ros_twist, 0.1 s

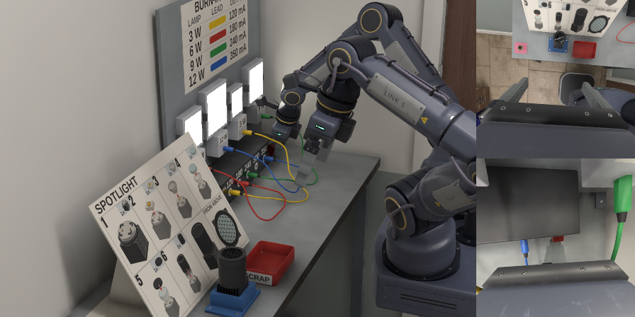R 580 -390 36, 29 -21 -93, 0 -98 22, 0. L 236 343 341, 30 0 -96, 0 -100 0, 110. Base. Camera -179 1612 926, 37 -84 -39, -92 -40 -2

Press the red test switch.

right_twist: {linear: {x: -0.027, y: 0.006, z: 0.018}, angular: {x: 0.00, y: 0.00, z: 0.00}}
right_gripper: {position: 0.000}
left_twist: {linear: {x: 0.003, y: -0.001, z: 0.000}, angular: {x: 0.00, y: 0.00, z: 0.00}}
left_gripper: {position: 0.110}
cmd_vel: {linear: {x: 0.000, y: 0.000}, angular: {z: 0.00}}
